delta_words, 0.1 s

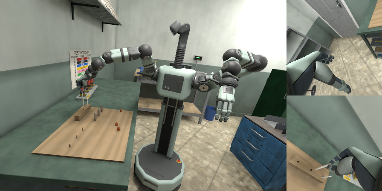R -350 288 763, 0 100 0, -98 0 18, 0, tips 13 32 104, 14 47 105, 5 37 57, -8 34 51. L 335 214 477, 0 100 0, 41 0 91, 81, tips 13 10 103, 18 -89 104, 3 -89 105, -11 -90 102. Base. Camera 455, 4 34 94, 99 -11 0

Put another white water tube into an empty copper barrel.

R left 8 up 37 away 30 tipaway 0t500504499i500497499m500500500r500500500 L away 1 B500500500
